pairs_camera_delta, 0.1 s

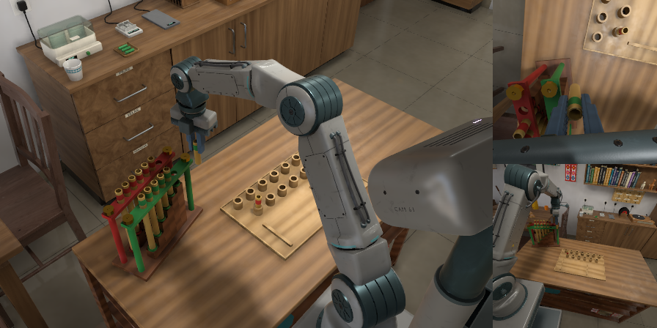R -131 -46 1248, 0 72 69, 88 32 -34, 17. Base. Camera 1119, 0 -72 -69

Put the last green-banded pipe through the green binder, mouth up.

position x=-42 y=-1 z=-27 rotation rx=+0.0 ry=-0.1 rz=+0.0 grip=-6 | base forward=+0 left=+0 turn_left=+0.0
